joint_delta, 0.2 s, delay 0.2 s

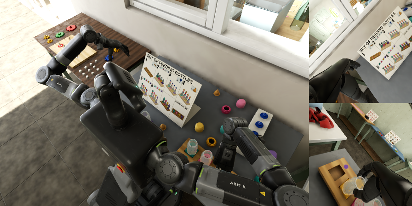R joints 122 72 -130 130 110 -106 -145, 220 -353 133, 0 0 -100, -94 -35 0, 33, tips 15 21 124, 23 68 125, 6 69 124, -10 43 56, -22 42 51. L joints 100 103 -70 118 103 -77 -2, 329 433 293, 0 -1 -100, -94 34 0, 96, tips 15 12 123, 21 -106 124, 4 -106 125, -13 -107 122, -28 -104 102. Torso joints 277. Base. Camera -105 -338 974, 38 45 -81, 67 -74 -10

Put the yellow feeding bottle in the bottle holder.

R499500500499499501499492t500502499i500499500m500499500r501499500l500500500 B500500500
